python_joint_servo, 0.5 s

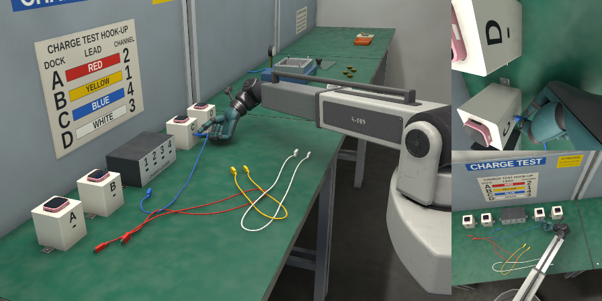R joints 53 83 262 52 -86 81, 658 -481 47, 77 64 -3, 2 -6 -100, 0, tips 17 44 122, 16 60 122, 7 33 70, -8 29 64, -17 31 56. Torso joints 568. Base. Camera 344 895 590, 16 -90 -40, -99 -15 -3
arm.servo_j([0.924, 1.455, 0.262, 0.901, -1.496, 1.407])
arm.gripper.move(0.000)
arm.move_thumb(0.017, 0.044, 0.122)
arm.move_index(0.016, 0.060, 0.122)
arm.move_middle(0.007, 0.033, 0.070)
arm.move_ring(-0.008, 0.029, 0.064)
arm.move_little(-0.017, 0.031, 0.056)
torso.move(0.568)
base.move(0.000, 0.000, 0.000)

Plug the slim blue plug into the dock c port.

arm.servo_j([0.917, 1.451, 0.269, 0.930, -1.503, 1.430])
arm.move_thumb(0.022, 0.069, 0.108)
arm.move_index(0.021, 0.033, 0.111)
arm.move_ring(-0.008, 0.030, 0.063)
arm.move_little(-0.016, 0.031, 0.057)
